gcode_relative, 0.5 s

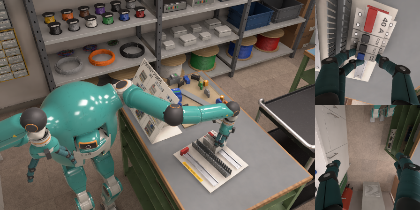R 377 -226 384, 0 0 -100, 0 100 0, 126, tips 0 -75 146, 12 74 147, -12 74 147. L 445 578 73, -1 -2 -100, -26 97 -1, 30, tips 0 24 144, 12 -31 147, -12 -14 144. Base. Camera 1054 -276 1215, -60 43 -67, 56 83 2

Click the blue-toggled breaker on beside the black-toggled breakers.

T2 G91 G1 X1.0 Y-0.7 Z13.3 A-0.1 B-0.2 C-0.1 S14.7
